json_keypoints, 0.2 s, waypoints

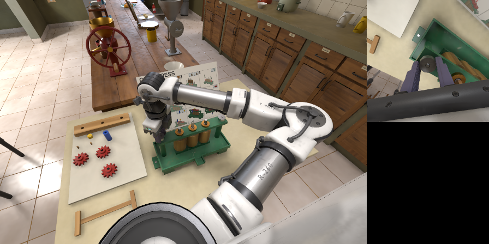R 607 -83 192, 0 1 -100, 73 -69 0, 31. Base. Head -22 49. Camera 242 -29 678, 61 -25 -75, -37 -93 0
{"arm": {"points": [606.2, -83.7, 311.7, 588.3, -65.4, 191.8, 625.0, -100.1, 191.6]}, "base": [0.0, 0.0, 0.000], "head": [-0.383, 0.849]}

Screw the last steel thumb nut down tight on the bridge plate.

{"arm": {"points": [607.1, -83.9, 310.7, 600.5, -61.9, 190.8, 614.7, -104.2, 190.6]}, "base": [0.0, 0.2, 0.000]}
